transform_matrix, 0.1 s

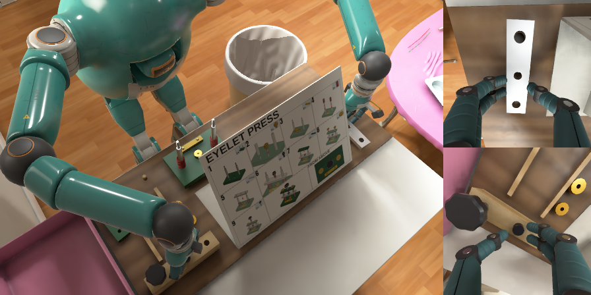R 637 -239 88, 0 0 -100, -59 80 0, 30, tips 0 -24 145, 12 24 147, -12 23 147. L 583 369 41, 0 0 -100, -7 -100 0, 30, tips 0 24 145, 12 -23 146, -12 -23 146. Base. Camera 834 -287 900, -40 31 -86, 60 80 1
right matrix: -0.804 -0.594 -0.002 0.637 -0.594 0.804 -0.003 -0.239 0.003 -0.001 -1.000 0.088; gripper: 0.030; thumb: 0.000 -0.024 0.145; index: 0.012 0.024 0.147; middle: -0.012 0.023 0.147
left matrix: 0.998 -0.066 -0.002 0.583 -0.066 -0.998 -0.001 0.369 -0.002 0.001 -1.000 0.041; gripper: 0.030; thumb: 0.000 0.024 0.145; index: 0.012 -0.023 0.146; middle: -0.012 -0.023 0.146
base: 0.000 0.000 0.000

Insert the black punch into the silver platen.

right matrix: -0.804 -0.594 -0.001 0.637 -0.594 0.804 -0.003 -0.239 0.003 -0.001 -1.000 0.088; gripper: 0.031; middle: -0.012 0.024 0.147
left matrix: 0.970 -0.243 -0.002 0.557 -0.243 -0.970 -0.001 0.372 -0.002 0.001 -1.000 0.061; gripper: 0.015; thumb: 0.000 0.004 0.137; index: 0.012 -0.008 0.141; middle: -0.012 -0.007 0.141
